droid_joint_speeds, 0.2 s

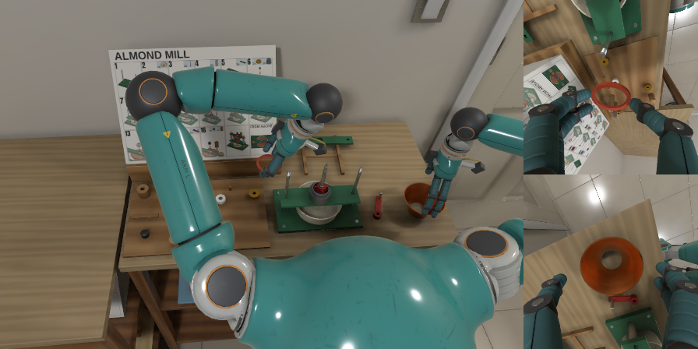R joints 98 103 -63 132 104 -85 -105, 383 -308 90, 0 0 -100, -94 34 0, 126, tips 0 -73 146, 12 71 146, -12 71 146. L joints 151 55 -90 120 -69 102 -108, 405 121 216, 22 38 -90, -93 35 -9, 52, tips 0 35 146, 12 -35 146, -12 -34 147. Torso joints 369. Base. Camera -191 207 890, 63 -8 -77, -9 -100 2

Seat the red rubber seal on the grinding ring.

[0.00, 0.00, 0.00, 0.00, 0.00, 0.00, 0.00, 0.00, 0.000, 0.000, 0.000, 0.000, 0.000, 0.000, 0.000, 0.000, 0.000, 0.12, -0.69, 0.08, -0.61, 0.17, 0.05, 0.11, 0.60, 0.000, 0.000, 0.000, 0.000, 0.000, 0.000, 0.000, 0.000, 0.000, -0.001, 0.000, 0.000, 0.00]
